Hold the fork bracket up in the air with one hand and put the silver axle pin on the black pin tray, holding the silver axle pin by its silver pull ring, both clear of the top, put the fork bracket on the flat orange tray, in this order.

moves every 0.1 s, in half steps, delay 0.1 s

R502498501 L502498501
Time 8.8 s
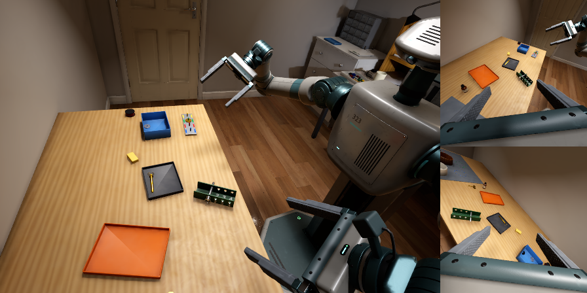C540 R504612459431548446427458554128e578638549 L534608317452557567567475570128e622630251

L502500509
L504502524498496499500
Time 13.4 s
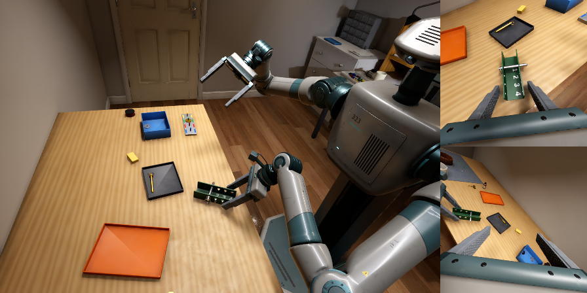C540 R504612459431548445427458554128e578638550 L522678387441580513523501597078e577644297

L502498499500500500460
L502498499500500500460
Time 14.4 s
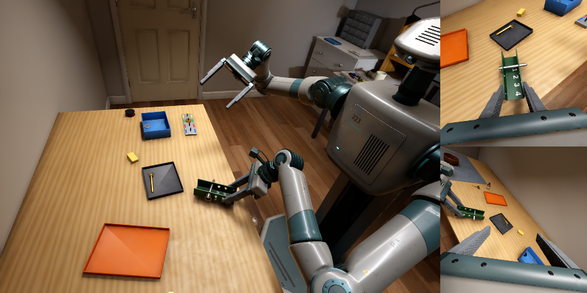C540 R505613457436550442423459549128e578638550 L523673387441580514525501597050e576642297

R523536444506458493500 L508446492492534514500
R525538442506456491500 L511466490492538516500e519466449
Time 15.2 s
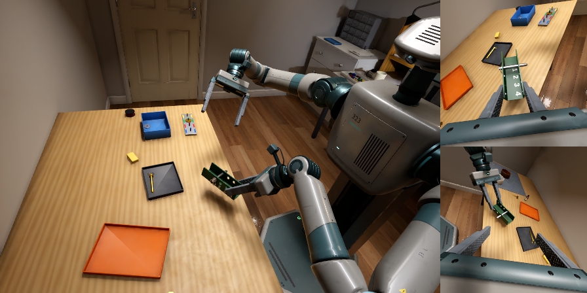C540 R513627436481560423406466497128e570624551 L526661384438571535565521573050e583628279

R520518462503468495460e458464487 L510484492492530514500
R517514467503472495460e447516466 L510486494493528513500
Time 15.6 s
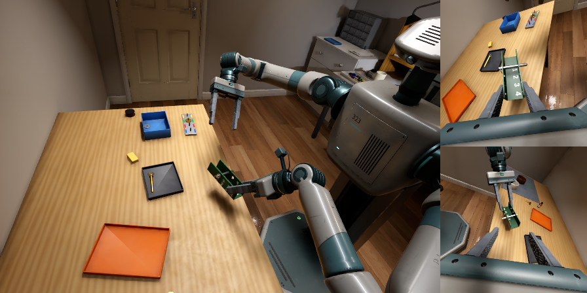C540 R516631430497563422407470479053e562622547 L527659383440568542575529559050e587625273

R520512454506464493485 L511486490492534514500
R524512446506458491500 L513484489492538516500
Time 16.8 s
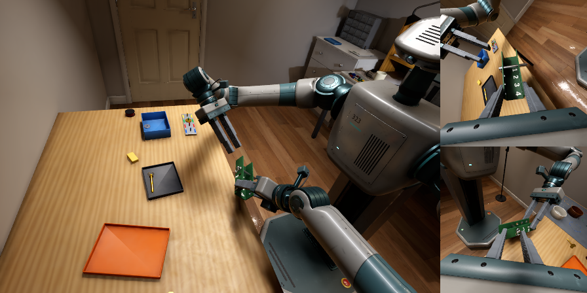C540 R527634402560566454448488415038e523633496 L534651378463563568580559489050e600600258

R542526459e478480463 L518482488490542516500
R537530470502492499500e494500484 L517484490492538516500
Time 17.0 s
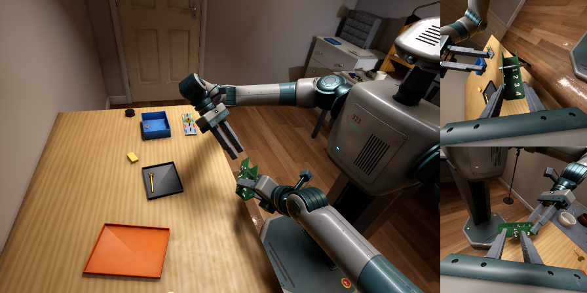C540 R530636397565565461456490411038e520630492 L535650377468564570574563477050e601597257

R529524483 L515486491493530513500
R517514492 L512490495496522509500
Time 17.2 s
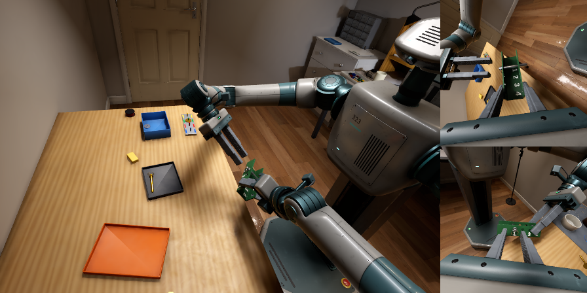C540 R533639396565566462457491410038e520631492 L537649376473564572569565468050e601597257

R509506496 L507492496497514505500
hold
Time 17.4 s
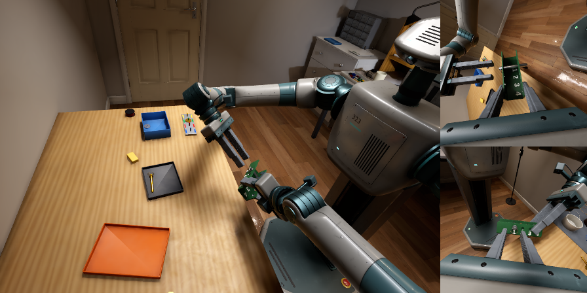C540 R534640395565566462457491410038e520632492 L537648375476565572566566463050e601597257

hold
hold
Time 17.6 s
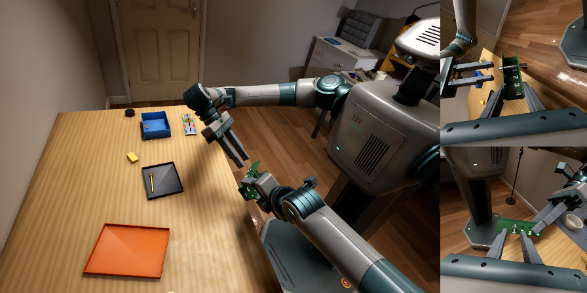C540 R534640395565566462457491410038e520632492 L537648375476565572565566462050e601597257

hold
hold
R504496501
L503498503502500501500
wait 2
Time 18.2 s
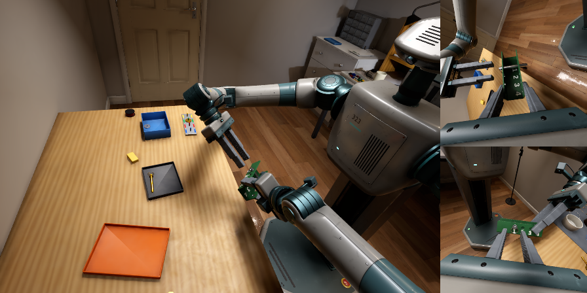C540 R534639395565566462456491410038e521632492 L537648376476565572565566462050e601597257

L502498501
hold
hold
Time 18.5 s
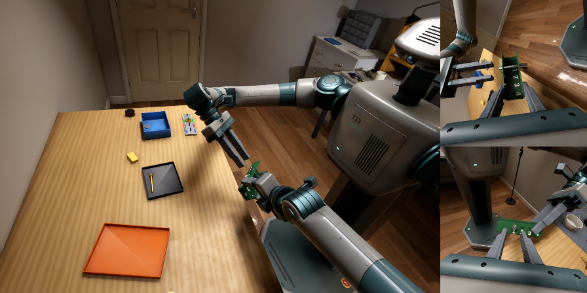C540 R534639395565566462456491410038e521632492 L537648376476565572565566462050e601597257

R510506494500498500500
R519514489
R527524484
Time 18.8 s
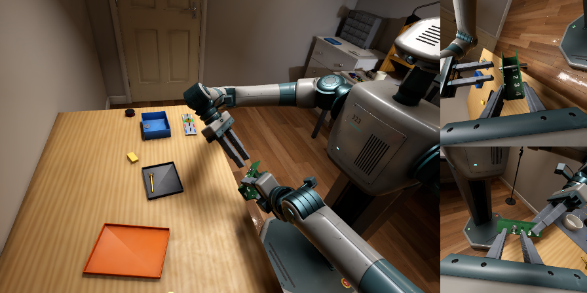C540 R535640395565566462457491410038e521632491 L537648376476565572565566462050e601597257

R529526483500498500500
R526524486
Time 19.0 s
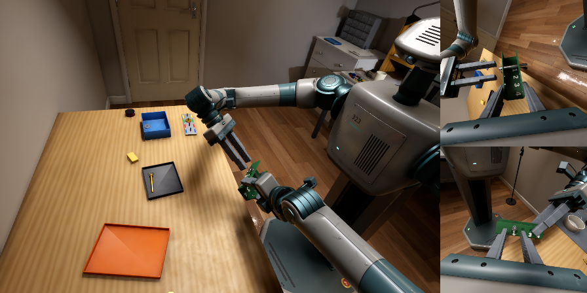C540 R537642394565565462457491410038e521633491 L537648376476565572565566462050e601597257

R519516489
R512508495
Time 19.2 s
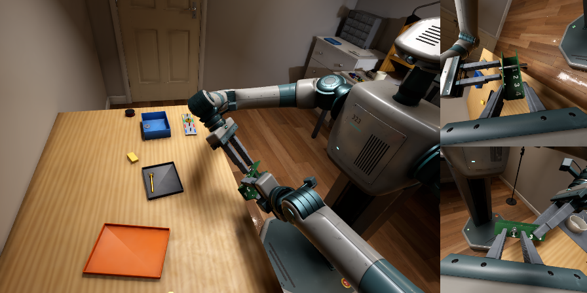C540 R539644392566565463458491410038e521635490 L537648376476565572565566462050e601597257

hold
hold
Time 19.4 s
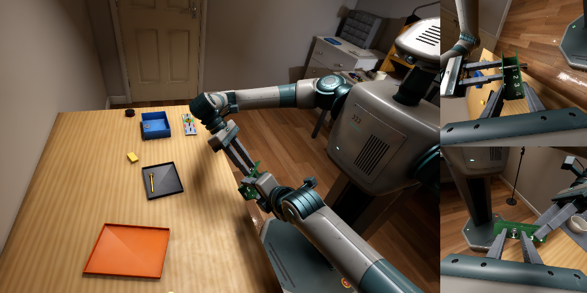C540 R540645392566565463458491410038e521636490 L537648376476565572565566462050e601597257

hold
R502498499500500500462
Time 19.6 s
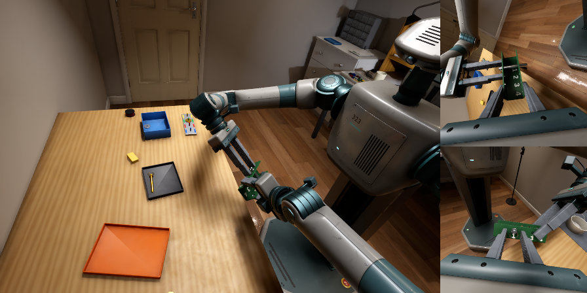C540 R540645392566565462458491410038e521636490 L537648376476565572565566462050e601597257

hold
hold
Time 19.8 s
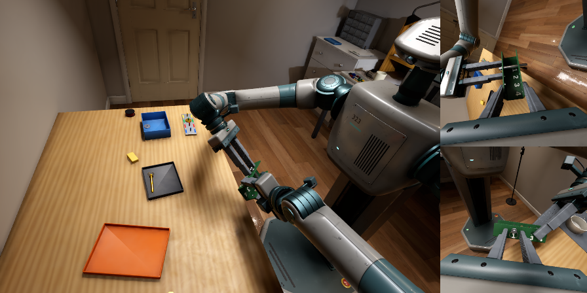C540 R540645391566565462458491410024e521636490 L537648376476565572565566462050e601597257

R504500501
R499496504
R492488508
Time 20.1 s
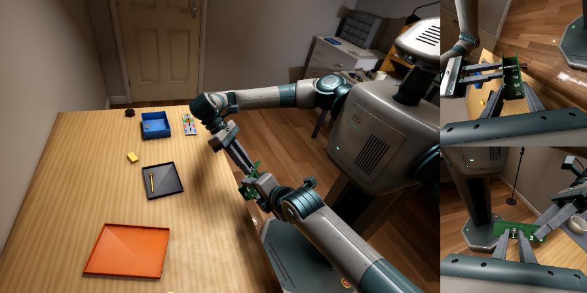C540 R540645391566565462458491410024e521636490 L537648376476565572565566462050e601597257

R480476513
R468464521
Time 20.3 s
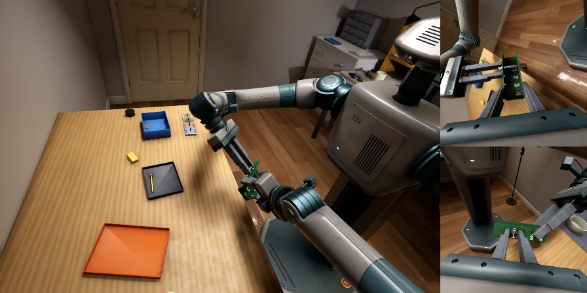C540 R539644392566565462458491410024e521635490 L537648376476565572565566463050e601597257

R461456525
R458454526
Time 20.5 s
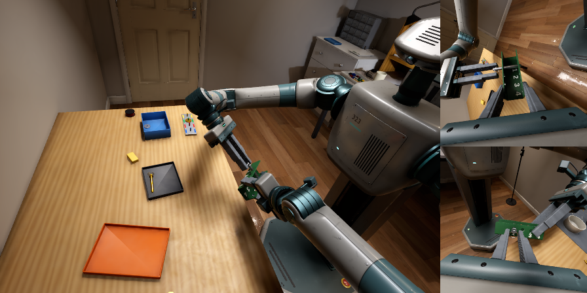C540 R535640394566565462458491410024e520632491 L537648376476565572565566463050e601597257

R458452526
R458452526e487458501
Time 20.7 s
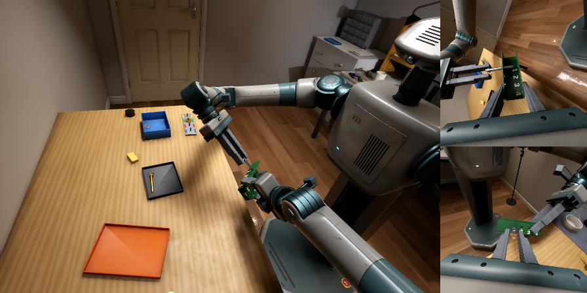C540 R531636397566565462458491410024e520630491 L537648376476565572565566463050e601597257

R463456523e488454505
R473466518e492458508
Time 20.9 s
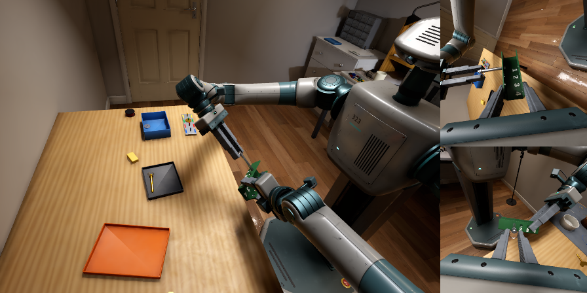C540 R528633398566565463458491410024e519628491 L537648376476565572565566463050e601597257

R482478512e494468507
Re496486499
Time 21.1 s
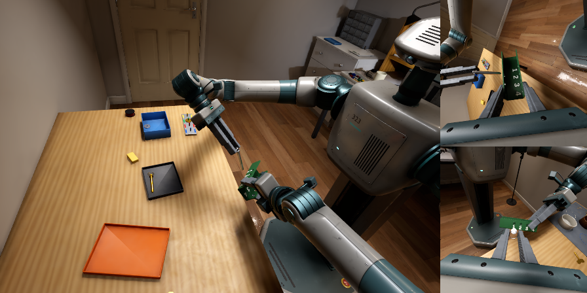C540 R525630400566565463458491410024e518624492 L537648376476565572565566463050e601597257

hold
hold
